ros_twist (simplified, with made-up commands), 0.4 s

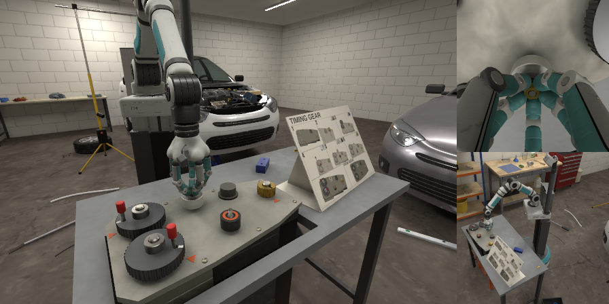R 610 176 103, 0 0 -100, -87 -50 0, 14, tips 0 -17 146, 14 -5 147, 9 11 146, -8 12 146, -15 -4 146. Base. Camera 1139 197 385, -93 14 -33, 16 99 -2

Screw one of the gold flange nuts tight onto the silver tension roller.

twist: {linear: {x: 0.001, y: 0.000, z: 0.000}, angular: {x: 0.00, y: 0.00, z: -0.05}}
gripper: {position: 0.020}
thumb: {thumb_x: 0.000, thumb_y: -0.010, thumb_z: 0.000}
index: {index_x: 0.011, index_y: -0.001, index_z: 0.000}
middle: {middle_x: 0.005, middle_y: 0.010, middle_z: -0.001}
ring: {ring_x: -0.007, ring_y: 0.008, ring_z: 0.000}
little: {little_x: -0.009, little_y: -0.004, little_z: -0.001}
cmd_vel: {linear: {x: 0.000, y: 0.000}, angular: {z: 0.000}}
